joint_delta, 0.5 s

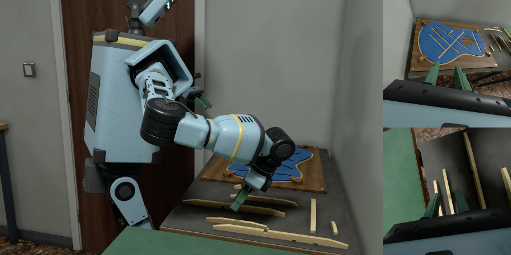R joints -48 67 44 100 -89 102 -146, 143 -565 919, -37 32 -87, 65 76 0, 36. L joints 23 32 -12 137 58 -80 172, 389 137 1060, 47 -66 -59, -82 -57 0, 36. Torso joints 510. Base. Camera -332 -1341 1360, 39 89 -24, 92 -40 0

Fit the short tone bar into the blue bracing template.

R501500486500488484494500 B500500500
